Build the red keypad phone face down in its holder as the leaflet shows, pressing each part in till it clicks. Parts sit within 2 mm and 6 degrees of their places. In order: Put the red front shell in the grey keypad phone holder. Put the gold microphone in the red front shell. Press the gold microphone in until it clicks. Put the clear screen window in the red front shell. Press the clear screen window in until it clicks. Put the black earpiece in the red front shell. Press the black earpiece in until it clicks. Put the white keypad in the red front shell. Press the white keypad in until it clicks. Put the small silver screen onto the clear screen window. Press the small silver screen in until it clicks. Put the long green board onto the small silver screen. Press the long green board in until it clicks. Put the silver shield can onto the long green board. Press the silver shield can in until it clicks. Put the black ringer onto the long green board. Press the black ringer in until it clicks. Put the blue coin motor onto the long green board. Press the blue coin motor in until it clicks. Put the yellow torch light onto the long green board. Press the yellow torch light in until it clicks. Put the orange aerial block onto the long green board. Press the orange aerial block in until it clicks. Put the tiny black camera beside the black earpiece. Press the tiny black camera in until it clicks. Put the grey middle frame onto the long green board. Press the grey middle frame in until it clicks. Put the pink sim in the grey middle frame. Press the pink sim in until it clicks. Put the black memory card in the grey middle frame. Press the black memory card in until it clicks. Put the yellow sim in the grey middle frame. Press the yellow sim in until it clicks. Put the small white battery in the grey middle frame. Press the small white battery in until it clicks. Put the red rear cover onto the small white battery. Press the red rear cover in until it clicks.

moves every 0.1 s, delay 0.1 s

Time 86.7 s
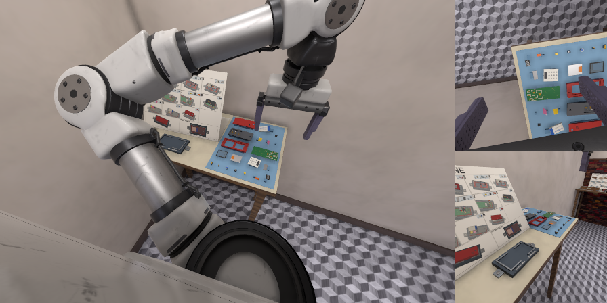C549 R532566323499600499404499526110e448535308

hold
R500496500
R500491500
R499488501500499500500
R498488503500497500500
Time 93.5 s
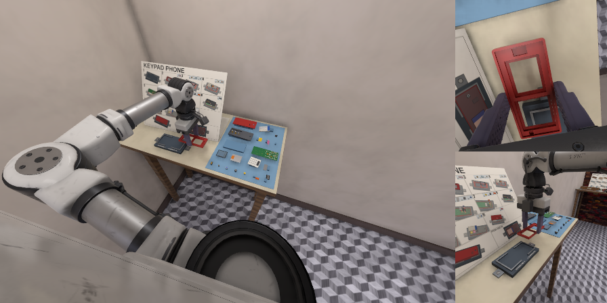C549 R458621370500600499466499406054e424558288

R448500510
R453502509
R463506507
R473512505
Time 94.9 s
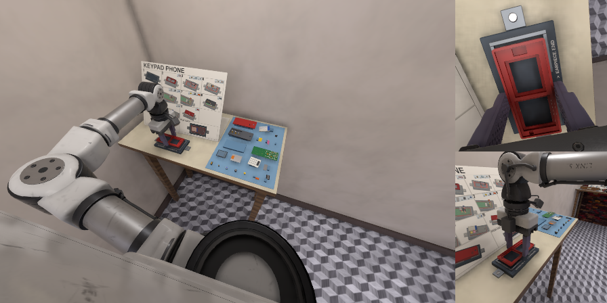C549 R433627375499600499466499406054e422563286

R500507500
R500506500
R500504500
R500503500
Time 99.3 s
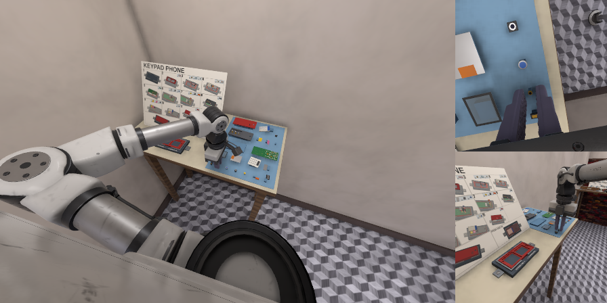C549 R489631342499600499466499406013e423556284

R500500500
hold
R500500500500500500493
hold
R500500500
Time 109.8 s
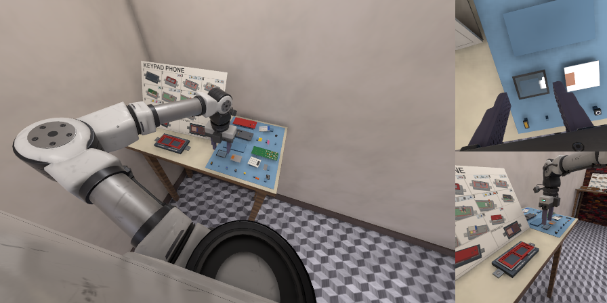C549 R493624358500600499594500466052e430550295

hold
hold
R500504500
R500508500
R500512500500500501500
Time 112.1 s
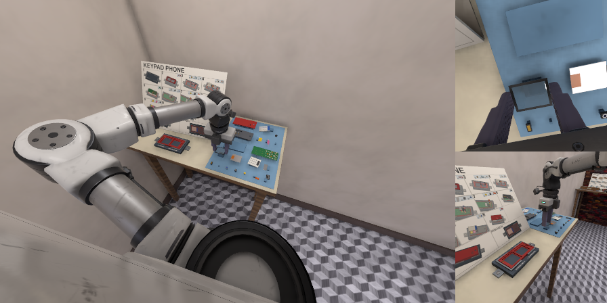C549 R491625358499600500594501466044e430550294

R454493513
R451497514
R449499514
R448499514
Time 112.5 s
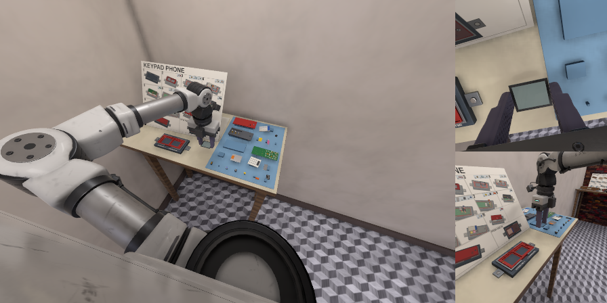C549 R474621363499600500594500466044e426550288

R448499514
R450499514
R453500513
R458502512
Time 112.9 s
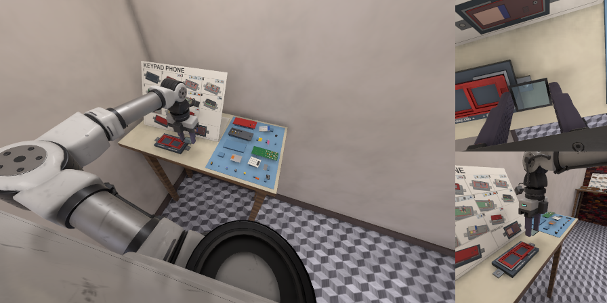C549 R454621369500600500594500466044e424553284

R468507509
R478512507
R489513503
R496510501
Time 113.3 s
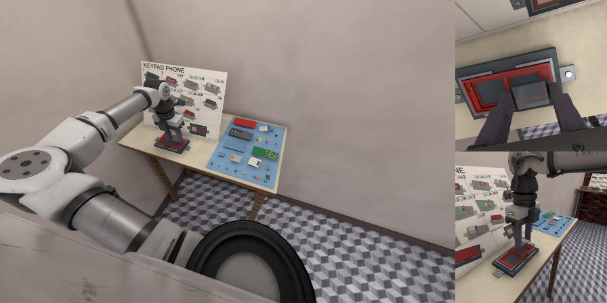C549 R440623372500600500594500466044e423556284

R500505500
R500502500
hold
hold
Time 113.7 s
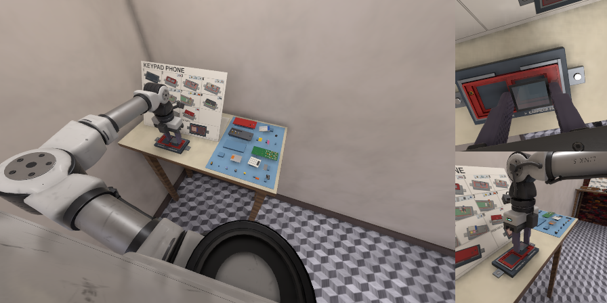C549 R439626373499600500594501466044e423557284

hold
R500502500
R500504500
R500506499500500499500
R501506499
R500505500
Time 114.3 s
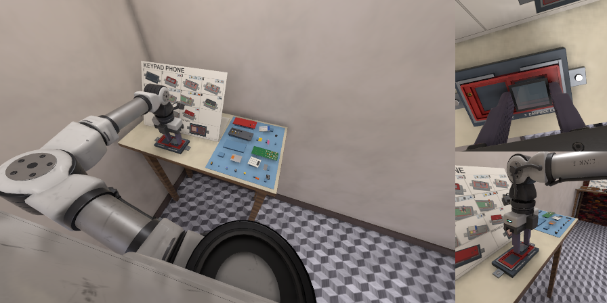C549 R439627373500600500594500466044e422558284

R500503500
R500502500
hold
hold
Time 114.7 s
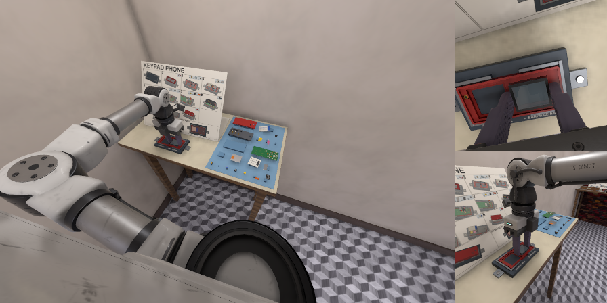C549 R439629372500600500594500466044e422559284

hold
hold
R500499501500501500500
hold
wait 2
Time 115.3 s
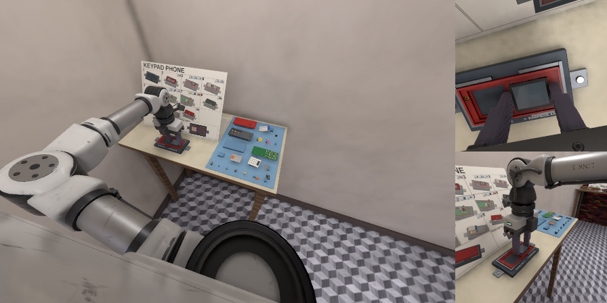C549 R439629373500600500594500465044e422559284

R500500500501500500504
hold
hold
hold
R500499500
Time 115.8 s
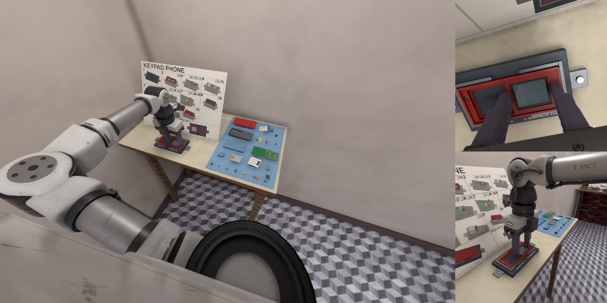C549 R439629373500600501594500465048e422559284

R500496500
R500495500499500500500
hold
R500500500499500500500
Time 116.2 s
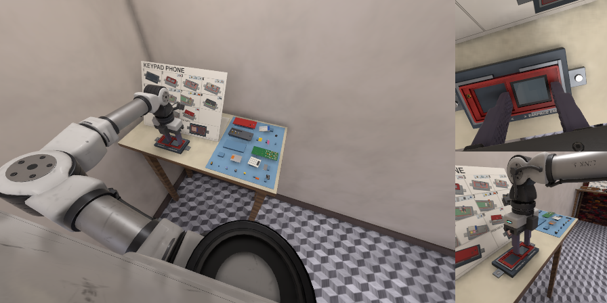C549 R439628373500600500594500465048e422559284

R500500499499499500500
R500500499499499500460
R500500500500500500460
R500501500500500500460
R500500500
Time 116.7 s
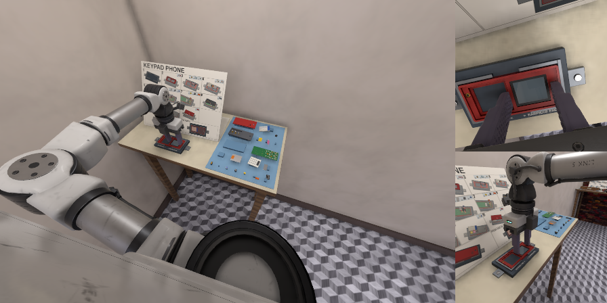C549 R439628373500600499594499466048e422558285

hold
R500500500500500500462
hold
hold
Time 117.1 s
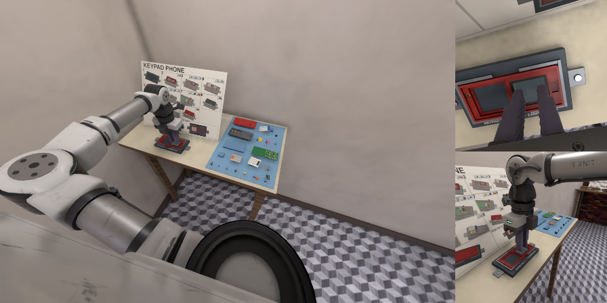C549 R439628373500600499594499466009e422558285

hold
hold
R500501500
R500503500
R500505500
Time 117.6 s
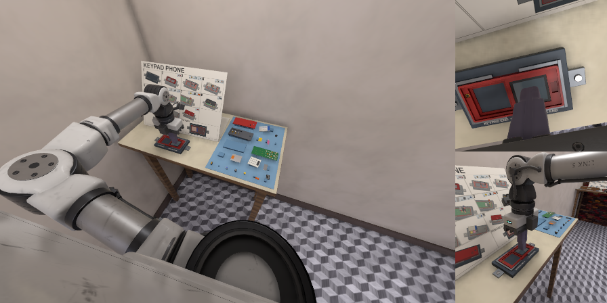C549 R439628373500600499594499466000e422558285

R500506500
R500506500
R500505500
hold
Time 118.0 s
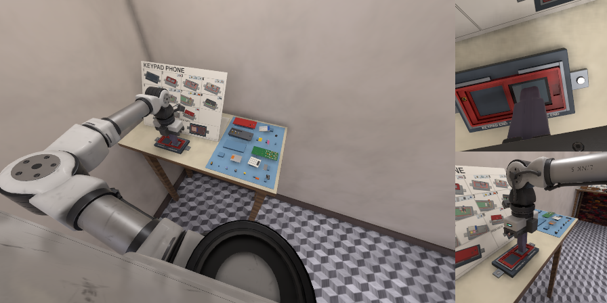C549 R439630373500600499594499466000e422559285

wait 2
R500498500
R500492500500501500500
R502484499500503500500
R505479497500505500500
R509483494500509500500
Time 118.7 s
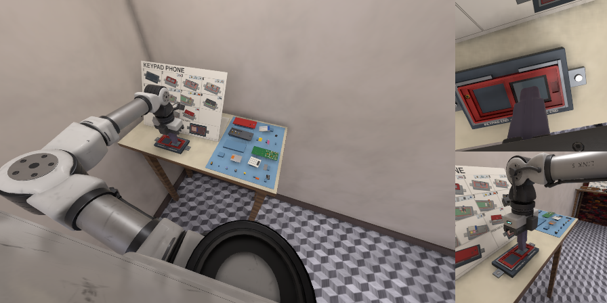C549 R439627372500600499594499465000e422558284

R512490492500513500522
R515496490500517500500
R518498489500519500500
R519499489500519500500
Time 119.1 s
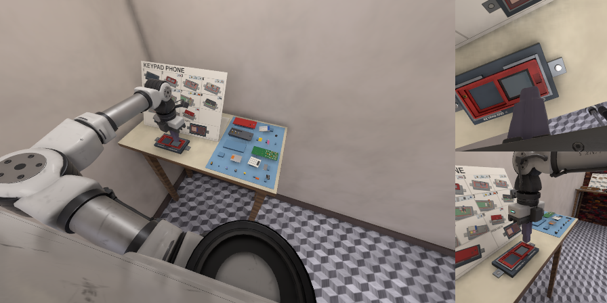C549 R444622369500600499586500449003e422555282

R518500488499519500500
R518500488499519500500
R518500488500520500500
R518499488500520500500
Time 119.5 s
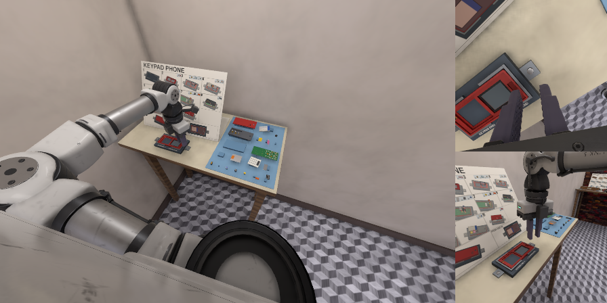C549 R451622365500600499570499428022e421555280

R518499488500519500500
R518500488499519500500
R518500489499519500500
R518500489500519500500
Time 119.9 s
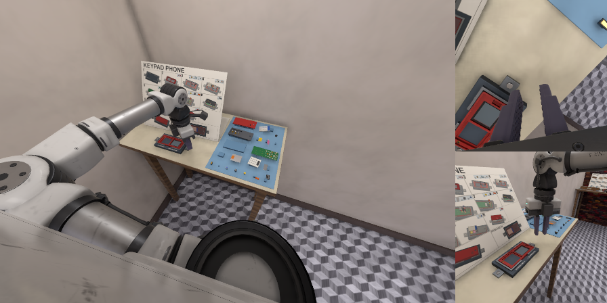C549 R458621360499600499547499412022e421555278

R519499488500520500500
R518499488500520500500
R518499488499519500500
R518500488499519500500
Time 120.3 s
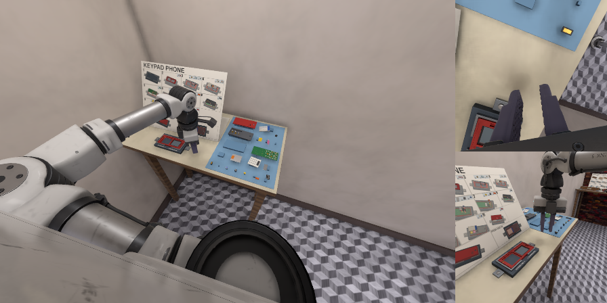C549 R466621355499600499521499402022e421555278

R519500488500519499500
R519500489500520499500
R518499489500519500500
R517499489499518500500
